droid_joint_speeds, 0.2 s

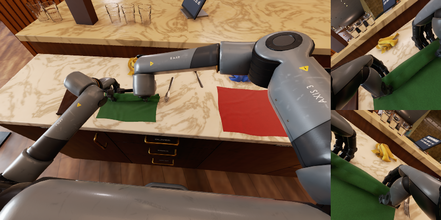R joints 92 21 -93 84 -127 65 -83, 540 134 24, 6 7 -100, 100 1 6, 31, tips 17 24 123, 26 70 125, 6 72 124, -14 68 122. L joints -1 46 -12 124 27 -68 35, 534 289 24, 7 -6 -100, -100 -1 -7, 31, tips 17 -22 123, 26 -70 125, 6 -70 125, -14 -67 121. Torso joints 706. Base. Head 5 56. Camera 121 6 529, 56 5 -83, 8 -100 0

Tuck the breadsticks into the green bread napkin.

[0.04, -0.06, -0.07, 0.09, -0.22, 0.08, 0.23, 0.78, 0.000, 0.010, 0.000, 0.000, -0.013, -0.005, 0.000, -0.006, 0.000, 0.000, 0.000, 0.000, -0.15, -0.05, -0.01, 0.06, -0.22, 0.20, 0.02, 0.78, 0.000, -0.014, 0.000, 0.000, 0.012, 0.000, 0.000, 0.006, 0.002, -0.004, 0.005, 0.000, 0.000, 0.000, 0.000, 0.00, 0.00, 0.00]
